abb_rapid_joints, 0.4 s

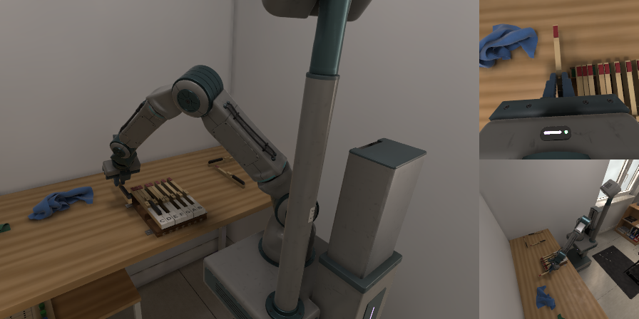R joints -54 37 -27 99 -8 19 43, 619 288 110, 54 -1 -84, -2 -100 0, 11. Torso joints 450. Base. Camera -376 561 649, 70 -58 -41, -62 -78 5
MoveAbsJ [-53.5,37.3,-27.4,99.4,-7.5,19.3,43.0], vmax, fine, tool0;
g_MoveTo 11.1;
Set_torso [449.9];
Set_base [0.0,0.0,0.0];

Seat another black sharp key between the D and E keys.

MoveAbsJ [-58.8,25.8,-34.1,118.1,-12.0,11.7,42.5], vmax, fine, tool0;
g_MoveTo 0.1;
